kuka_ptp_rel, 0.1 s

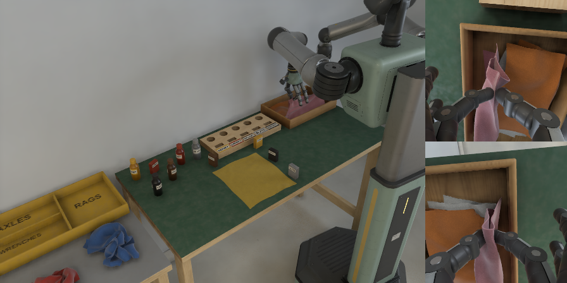R joints 102 27 -121 85 -67 15 -40, 577 -194 119, -5 -1 -100, -99 -14 5, 0, tips 0 -19 144, 23 77 145, 0 -1 144, -23 77 145. L joints 100 0 -118 69 -67 21 -11, 579 -7 132, -5 -1 -100, 99 15 -5, 0, tips 0 8 144, 23 -78 145, 0 -10 145, -23 -77 145. Torso joints 775. Base. Camera -824 1104 1083, 75 -34 -57, -45 -89 -6

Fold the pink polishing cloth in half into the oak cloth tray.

R: GRIP(0.1)
L: PTP_REL {A1 0.00, A2 -0.03, A3 -0.01, A4 -0.06, A5 -0.01, A6 0.03, A7 -0.02}
